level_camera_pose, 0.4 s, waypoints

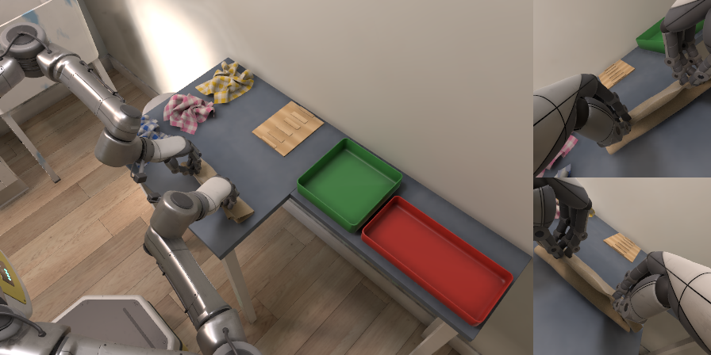R -183 907 544, 4 98 18, 59 -17 79, 0, tips 18 48 132, 25 60 135, 6 57 134, -11 55 131. L -271 907 648, 18 98 3, -81 17 -57, 0, tips 18 -48 132, 24 -61 135, 6 -58 133, -11 -57 131. Base. Camera 968, -6 83 56, 100 7 0
R454727386504598518559483579000t500500500i500500500m500500500r500500500 L432727412518598503419517443000t500500500i500500500m500500500r500500500 B500500500

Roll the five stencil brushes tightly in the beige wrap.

R454728386504598518559483579000t502519491i497485494m500497499r500501500 L432728411518598503419517443000t501484492i498513495m500502499r500499500 B501500500
